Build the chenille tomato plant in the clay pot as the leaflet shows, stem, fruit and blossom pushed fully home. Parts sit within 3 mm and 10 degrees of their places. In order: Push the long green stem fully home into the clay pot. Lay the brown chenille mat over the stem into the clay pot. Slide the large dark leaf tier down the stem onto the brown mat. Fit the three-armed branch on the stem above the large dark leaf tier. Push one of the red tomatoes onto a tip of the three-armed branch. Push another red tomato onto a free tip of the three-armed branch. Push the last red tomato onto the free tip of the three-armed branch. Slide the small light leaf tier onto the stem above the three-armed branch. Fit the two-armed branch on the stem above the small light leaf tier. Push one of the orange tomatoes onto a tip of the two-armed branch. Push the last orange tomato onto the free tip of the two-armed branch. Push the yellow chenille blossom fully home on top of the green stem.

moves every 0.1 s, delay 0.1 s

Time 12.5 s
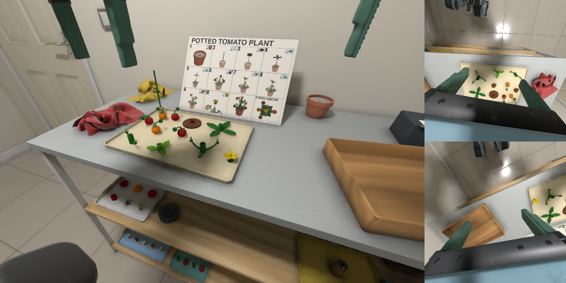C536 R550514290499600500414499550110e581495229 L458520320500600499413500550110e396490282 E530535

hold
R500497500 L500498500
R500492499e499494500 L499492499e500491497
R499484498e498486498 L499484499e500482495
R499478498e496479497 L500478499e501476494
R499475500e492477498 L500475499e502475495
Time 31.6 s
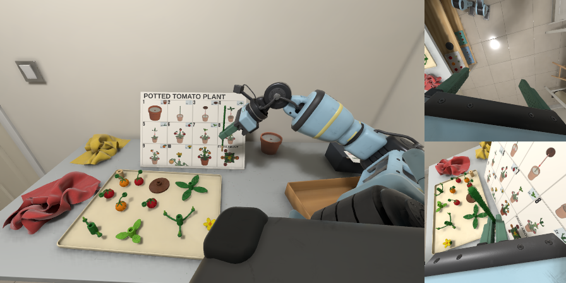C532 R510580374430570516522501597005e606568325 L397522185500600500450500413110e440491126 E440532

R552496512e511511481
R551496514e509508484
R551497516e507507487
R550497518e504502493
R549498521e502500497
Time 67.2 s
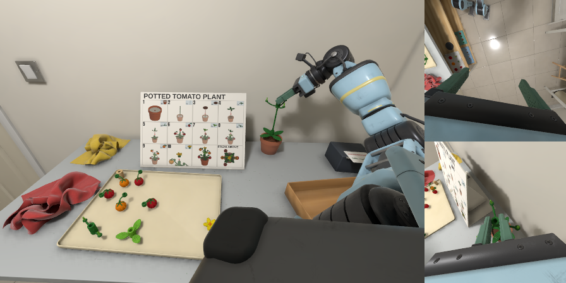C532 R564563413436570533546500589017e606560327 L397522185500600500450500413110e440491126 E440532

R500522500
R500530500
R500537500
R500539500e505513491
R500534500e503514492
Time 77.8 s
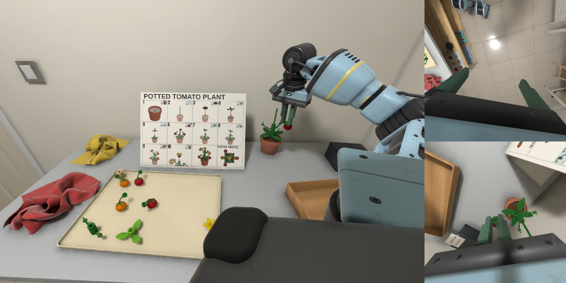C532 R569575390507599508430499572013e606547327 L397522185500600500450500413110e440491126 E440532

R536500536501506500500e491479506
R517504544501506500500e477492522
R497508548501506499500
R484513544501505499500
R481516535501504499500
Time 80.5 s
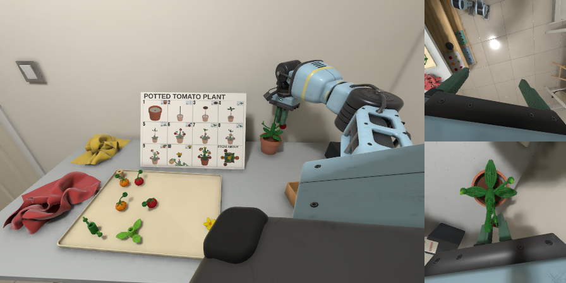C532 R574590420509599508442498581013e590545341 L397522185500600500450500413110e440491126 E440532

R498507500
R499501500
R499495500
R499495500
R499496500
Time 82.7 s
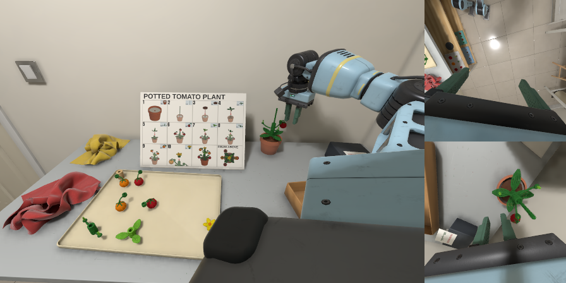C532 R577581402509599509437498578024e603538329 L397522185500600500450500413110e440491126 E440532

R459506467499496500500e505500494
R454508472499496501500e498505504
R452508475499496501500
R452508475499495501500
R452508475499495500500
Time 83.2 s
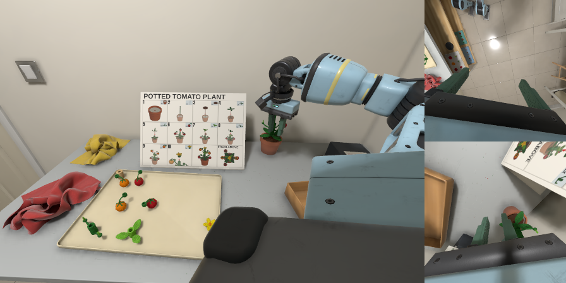C532 R554584385508599509431499572027e606537325 L397522185500600500450500413110e440491126 E440532

R452508475499496500500
R452507475500496500500
R453507476500496501503e480515521
R453508476499496501500
R452508475499495500500
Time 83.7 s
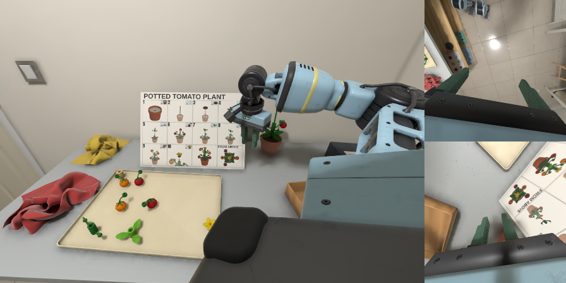C532 R529588371507599509425499567030e597541335 L397522185500600500450500413110e440491126 E440532

R453508475500495500500
R453508476500496500500
R453507476500496500500
R453508475500496500500
R453507475500496501500
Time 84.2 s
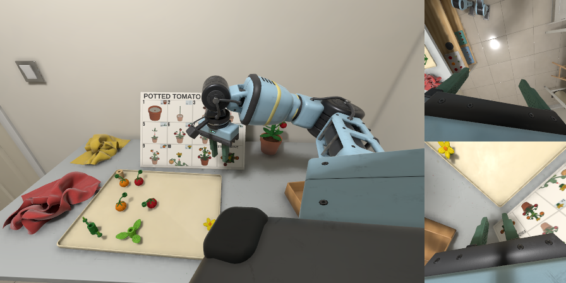C532 R503592357507599509420500560030e578553348 L397522185500600500450500413110e440491126 E440532

R453507475500495501503e449520512
R453508475499495500500e447515509
R453508476499496500500e449506506
R453508476500496500500e452497504
R453507475500496501500e453490501
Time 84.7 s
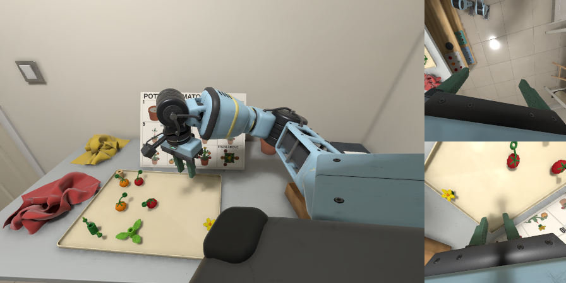C532 R480596345506599509416501554033e550562354 L397522185500600500450500413110e440491126 E440532

R453507475500495501500e453487498
R454507476500495500500e453485495
R459510478500497500500e459492493
R466513482500498501500e466500492
R480514489e482505495
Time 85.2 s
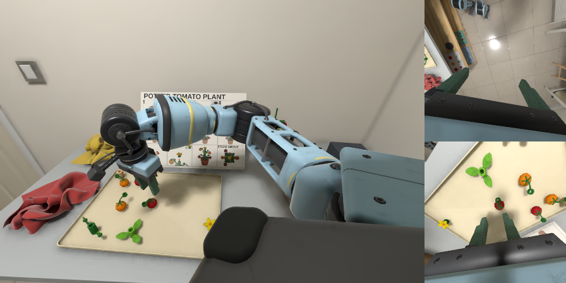C532 R454601331506599509412501548033e525557352 L397522185500600500450500413110e440491126 E440532

R492512496
R498507499
hold
hold
hold
R500503500
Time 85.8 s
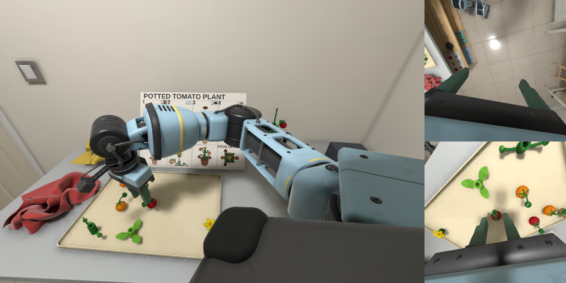C532 R450605328505599509412500547033e520558351 L397522185500600500450500413110e440491126 E440532

R500506500500500500496
R500512500
R500515500
R500514500
R500509500
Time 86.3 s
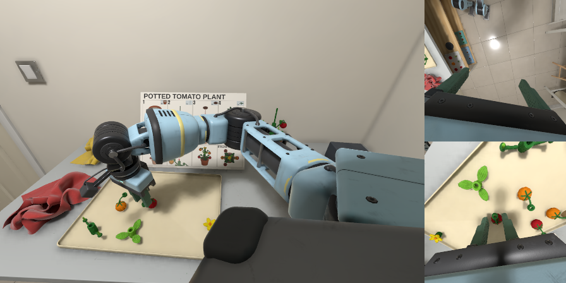C532 R450610328505599509412500547029e520560351 L397522185500600500450500413110e440491126 E440532

hold
hold
hold
R500500500500500500471
hold
hold
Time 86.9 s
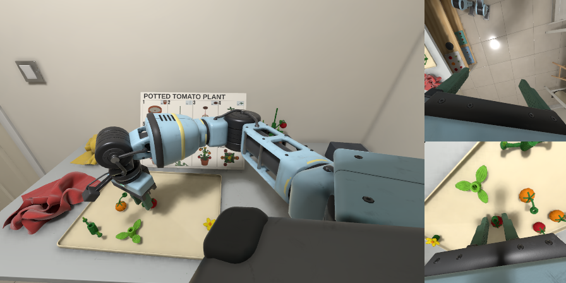C532 R450612328505599509412500547029e520561351 L397522185500600500450500413110e440491126 E440532

hold
hold
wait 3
R501494500
R503487501500501500500
R511481504500506500500
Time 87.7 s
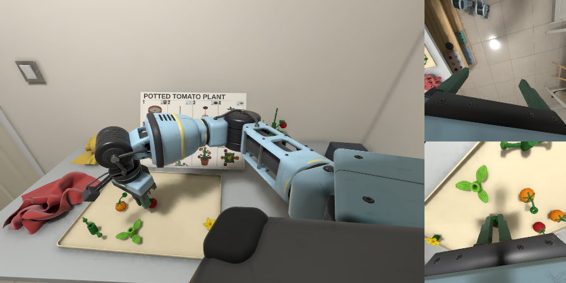C532 R450611328505599509412500547013e520561351 L397522185500600500450500413110e440491126 E440532

R520480507500513500500
R527482509500521500500
R531486510500528499500
R532488510500532499500
R533489511500533499500
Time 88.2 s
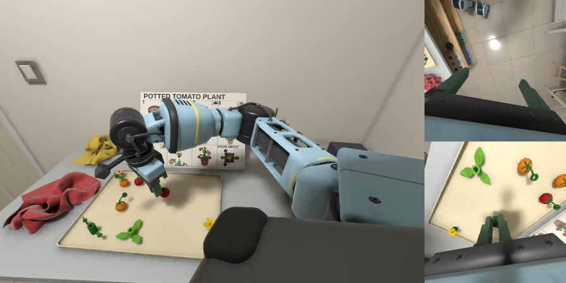C532 R462602332508599508430500571013e530558353 L397522185500600500450500413110e440491126 E440532

R533489511500532500500
R532488510500532500500
R532488510499532500500e533492500
R532488510499533500500e535492499
R532489510500532500500e535494497
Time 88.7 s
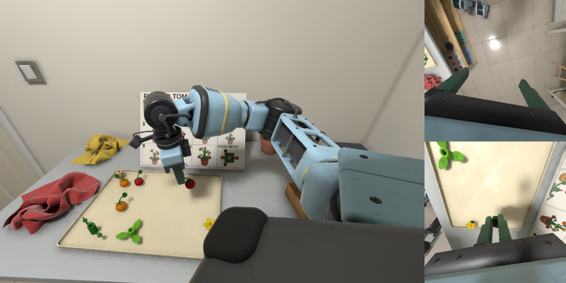C532 R479596338511599501483501599013e547555355 L397522185500600500450500413110e440491126 E440532

R532488510500532499500
R532488511500532499500
R532489511500532499500
R532488511500532500500
R532489512500532500500
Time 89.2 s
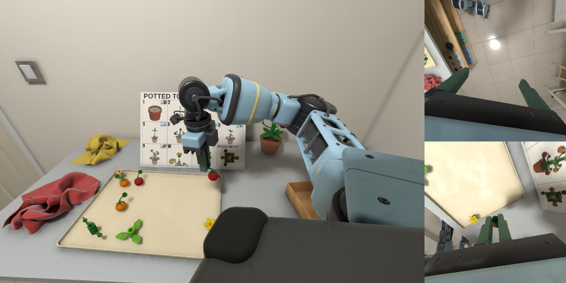C532 R497589344510599494543501590013e566552352 L397522185500600500450500413110e440491126 E440532

R531489513500532500500
R530489513500532500500
R531489514500532500500
R530489515499532499500
R530490517499532499500
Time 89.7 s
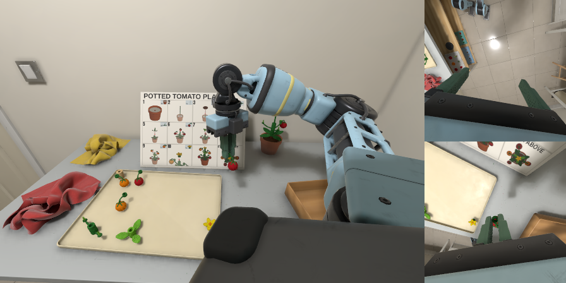C532 R512584350505599489584501555013e584551345 L397522185500600500450500413110e440491126 E440532

R529491518500532500500e523502486
R529491519501532500500
R528491520500532500500
R527492521500532499500e517491486
R525493523500532499500e514484487
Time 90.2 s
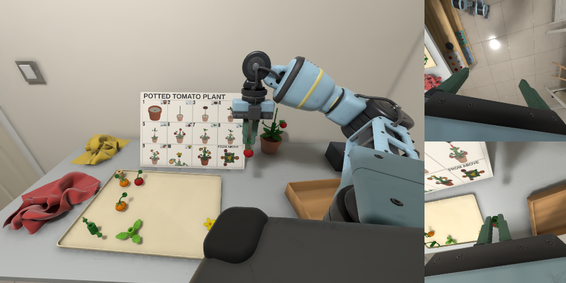C532 R529578361497599487600501490013e596551337 L397522185500600500450500413110e440491126 E440532

R524494526500532500500e512479487
R522494527500532500500e510479488
R520494529501532500500e506476490
R518496531501532500500e502478493
R515498532501532500500e497489500
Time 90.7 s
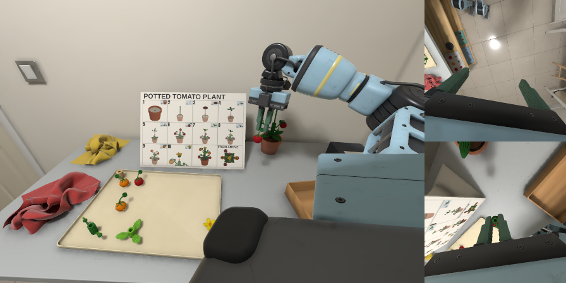C532 R542574376491599490576500435013e602540330 L397522185500600500450500413110e440491126 E440532

R513499533500532500500e494498505
R511500534500532500500e492503508
R510502534500532499500e489505511
R509503534501531499500
R509504535501532500500
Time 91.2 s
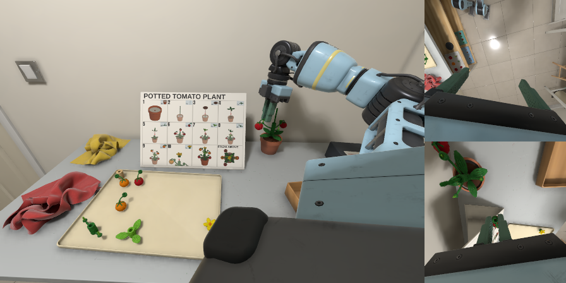C532 R549574394487599496525499403013e598538333 L397522185500600500450500413110e440491126 E440532

R508505535500532500500
R508506535500531500500
R507509533501527499500
R506511528501521499500
R504513518501512499500
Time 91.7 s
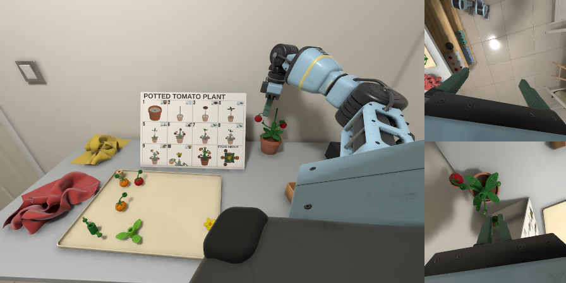C532 R553577412487599503468499405013e588543341 L397522185500600500450500413110e440491126 E440532

R501513509
R500508503500500500500
hold
R500500500
hold
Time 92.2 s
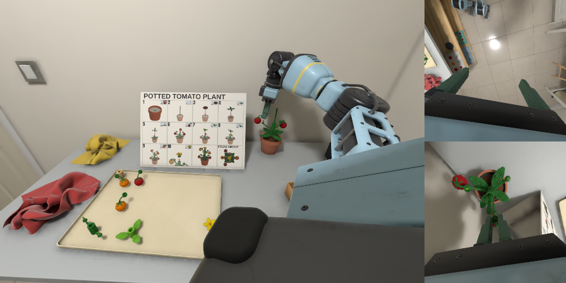C532 R554582418488599505458499409013e585546344 L397522185500600500450500413110e440491126 E440532

hold
R500504500
R500508500
R500510500
R500510500
R500510500
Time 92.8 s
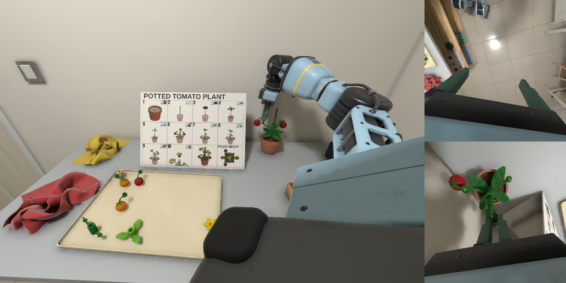C532 R554585418488599505458499409013e586546343 L397522185500600500450500413110e440491126 E440532

R500509500
R500508500
R500507500
R500507499
R501508500
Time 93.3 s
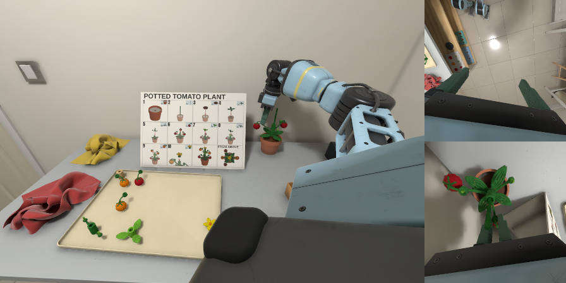C532 R554589418487599505458500409013e587545343 L397522185500600500450500413110e440491126 E440532

R501508500
hold
hold
R501500500499499499500
R501494499499498499500
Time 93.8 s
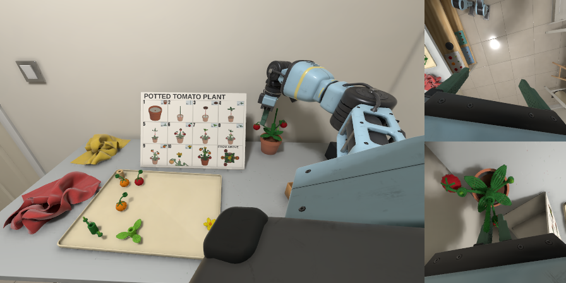C532 R554589418487599506458500409013e587545343 L397522185500600500450500413110e440491126 E440532

R501493499500498499500
hold
hold
hold
R500501500
R500503500
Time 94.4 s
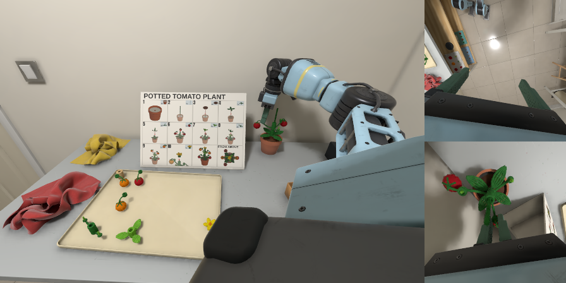C532 R554588417488599505460500408013e587545342 L397522185500600500450500413110e440491126 E440532

hold
R501501500500500500511
hold
hold
hold
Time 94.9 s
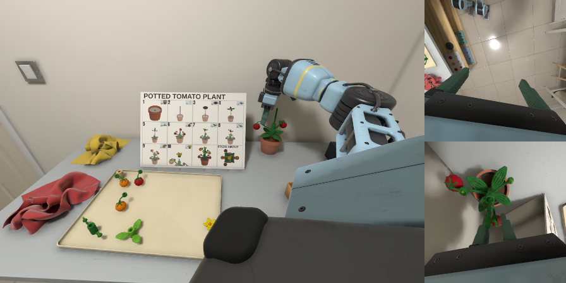C532 R554588417488599505460500408024e587545342 L397522185500600500450500413110e440491126 E440532

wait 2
R500495499
R501489497
R499483487500496499500e509495493
R495481474499492498500e516489487
R491484461499487497500e521484483
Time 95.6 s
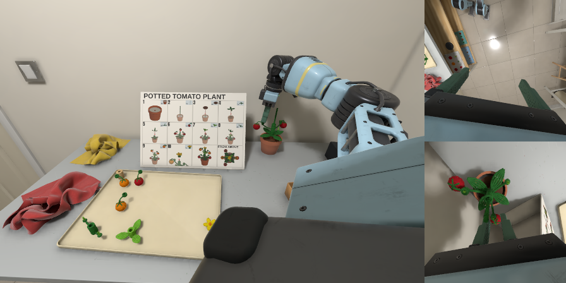C532 R554584415488599505462500407024e589543341 L397522185500600500450500413110e440491126 E440532

R487489453498482496500
R483490451498480496500
R479490453499480496503
R473489456499480496500
R468490459499480496500
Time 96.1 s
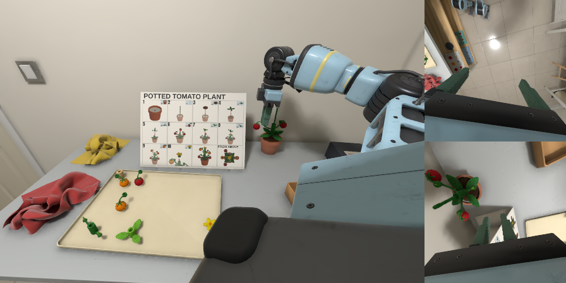C532 R547577391494600501493501400027e598535332 L397522185500600500450500413110e440491126 E440532

R463493464499480496500e490498508
R458497467500479495500e483495513
R454501472500479495500e476497518
R454504478500481496500e470514525
R466505486500486498500e474526523
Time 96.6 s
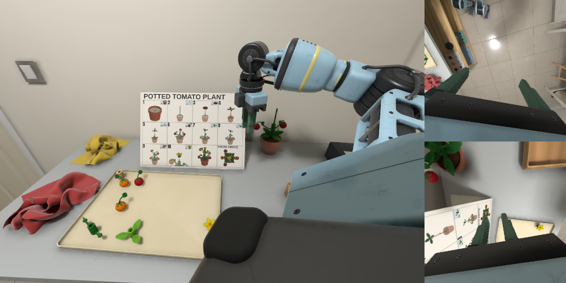C532 R529574373502600501527500404027e592533337 L397522185500600500450500413110e440491126 E440532

R480503494501492499500e484525515
R487501497501495499500e486518511
R488502497500496499500e487514509
R490503497500496499500e494498503
R489503497500495500500e498475497
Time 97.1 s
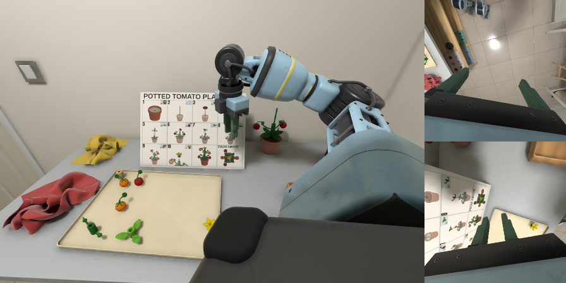C532 R515575368506600503545500411027e581544345 L397522185500600500450500413110e440491126 E440532

R488501497501495500500e496466495
R488501497501495499500e494471496
R482503496501493499503e486468497
R469507496501488498500e473454495
R460511495502484497500e459453496
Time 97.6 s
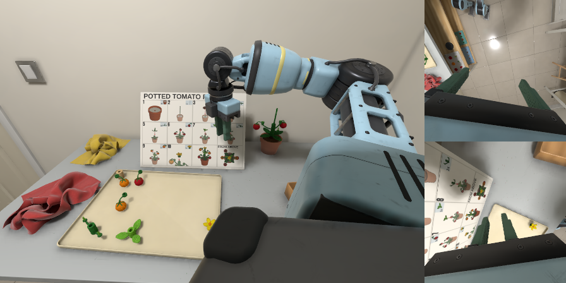C532 R507577366508600505555500416030e577529344 L397522185500600500450500413110e440491126 E440532

R453512495503482497500
R450514496503480498500
R449516498503479498500
R450517500503480498503
R449517500504480499500
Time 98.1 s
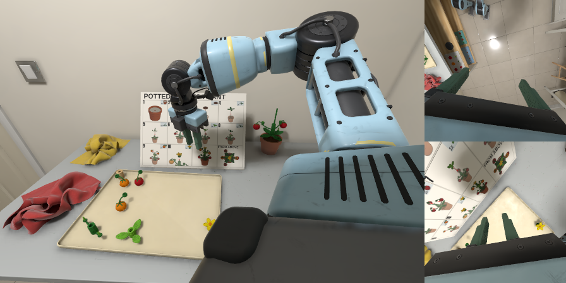C532 R483584364511599513579499439030e551511343 L397522185500600500450500413110e440491126 E440532

R449517501504480499500e452504498
R449516501504480499500e457515502
R449517501505480499500e460525505
R450516502505480500500e464531506
R451517501505480500500e466531503
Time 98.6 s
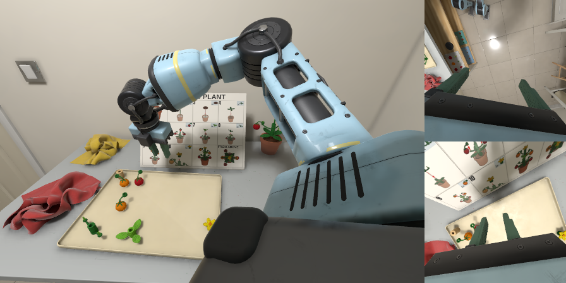C532 R456593363507597524596500472033e524516343 L397522185500600500450500413110e440491126 E440532

R457517502504485501500e469530501
R465518501503491501500e474527499
R479516502502496501500e484519499
R491512502e493511500
R498506502e499505501
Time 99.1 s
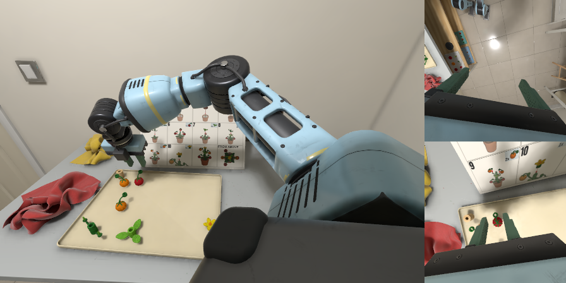C532 R435603363501595530600500496033e509531343 L397522185500600500450500413110e440491126 E440532

R500502501500500500500
hold
hold
R502503501
R503506502500501500496
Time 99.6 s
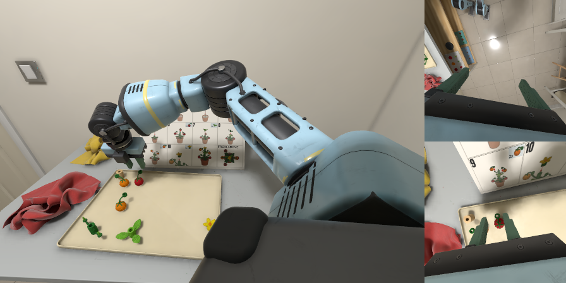C532 R435605364501595530600500496033e508532343 L397522185500600500450500413110e440491126 E440532

R502512503
R501516502
R501515501
R501510500
hold
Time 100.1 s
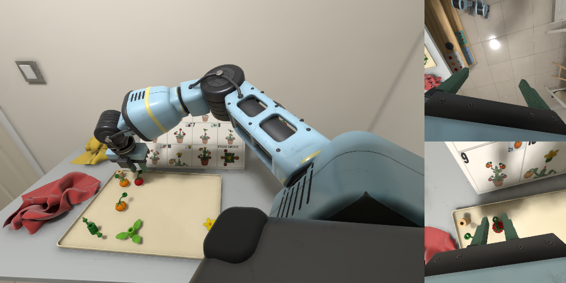C532 R436611365501595530600500495029e508535344 L397522185500600500450500413110e440491126 E440532

R500501500
hold
hold
R500500500500500500471
hold
hold
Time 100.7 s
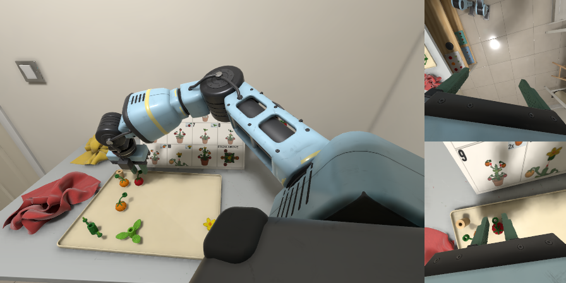C532 R436612365501595530600500495021e508535344 L397522185500600500450500413110e440491126 E440532

hold
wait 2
R500495500
R500487500
R502475500
R504466500e511487501
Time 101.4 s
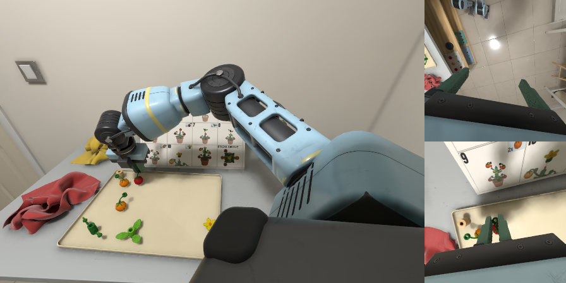C532 R436610365501595530600500495013e508534344 L397522185500600500450500413110e440491126 E440532

R509461501499500500500
R515460502497500500500
R523459503491500500500
R531461504485499500500
R537464505482498500500
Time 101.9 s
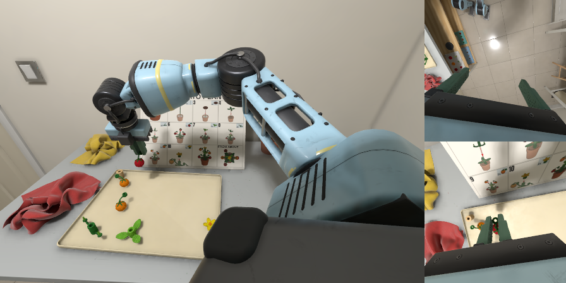C532 R441591365500596527600501495013e518525345 L397522185500600500450500413110e440491126 E440532

R540466505481499500500e536502509
R541467506482499500500
R542470507484498500500
R544471507487499500500
R546474508491499499500
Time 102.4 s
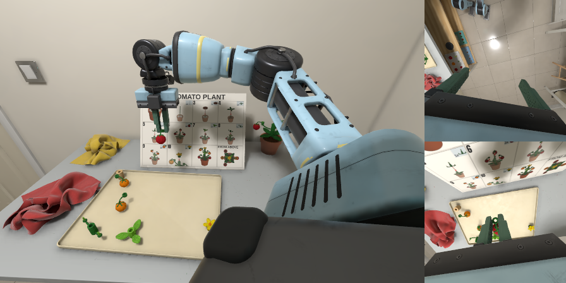C532 R463571368498600492600501498013e537525349 L397522185500600500450500413110e440491126 E440532

R547477510494499499500
R548480511494498499500
R549484512494498499500e529502498
R550489513495499499500e531499495
R551494514500499499500e534501494
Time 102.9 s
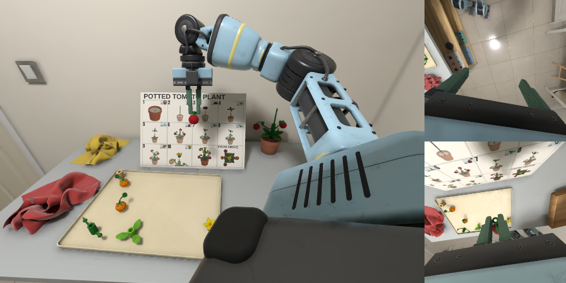C532 R486559373499598480600501501013e554526350 L397522185500600500450500413110e440491126 E440532

R551497515504499500500e537505493
R551502516505498500500e537511493
R549506516505498500500e534518494
R541508514505499499500e526516495
R531508511504499499500e519511495
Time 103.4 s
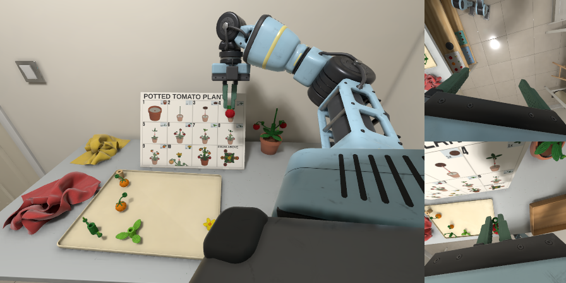C532 R516558382498599483600502504013e573531346 L397522185500600500450500413110e440491126 E440532

R527507510504500499500e518509494
R525507509504500499500e517510494
R521507508504499500500e514509495
R517506507505499500500e512507495
R515505506505500500500e513503493
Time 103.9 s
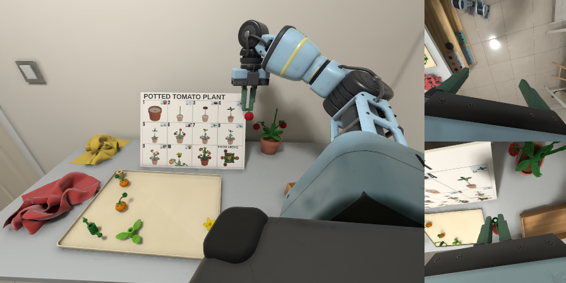C532 R530562387499600491600502506013e583538344 L397522185500600500450500413110e440491126 E440532

R515505506505500500500e515496490
R516505506505500500500e517489487
R521508508507499500500e521478480
R531513513511499501500e528469469
R540517516514499501500e530472464
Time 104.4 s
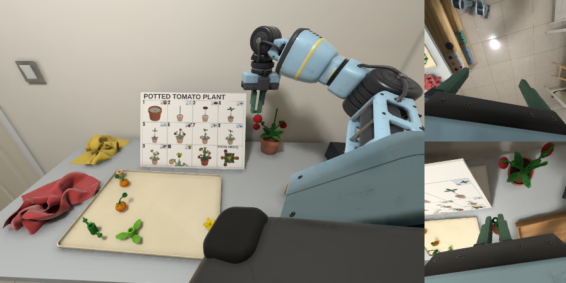C532 R539566391499600501600501507013e592533337 L397522185500600500450500413110e440491126 E440532

R545518517516499502500e531485464
R544520518515499501500e528497469
R538522516512499501500
R529523512508499500500
R517518506
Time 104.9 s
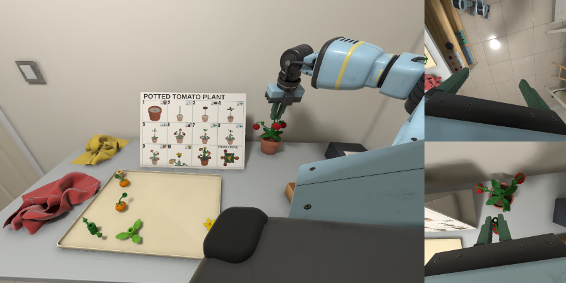C532 R561576400496596527600502509013e606527321 L397522185500600500450500413110e440491126 E440532

R506512502501500500500
R501506501
hold
hold
R500504500
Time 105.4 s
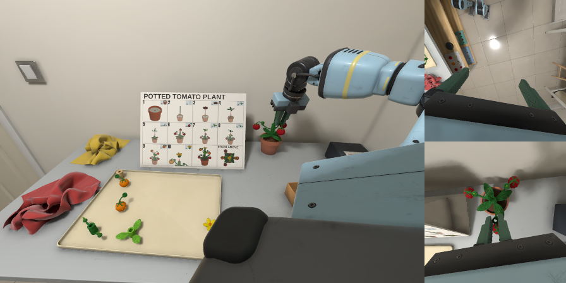C532 R566582402496595531600501509013e608527319 L397522185500600500450500413110e440491126 E440532

R500508500
R500510500
R500510500
R500510500
R500509500
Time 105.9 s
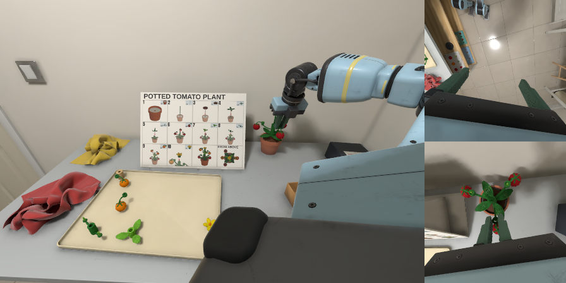C532 R566586402496595530600501509013e608528319 L397522185500600500450500413110e440491126 E440532

R500508499
R500507499
R500507500
R500508500
hold
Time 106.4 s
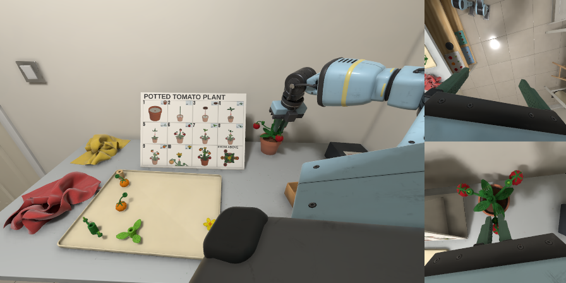C532 R566589402496595532600501509013e608528319 L397522185500600500450500413110e440491126 E440532

hold
R501500501499499500500
R501494501499498500500
R500493501
R500496500
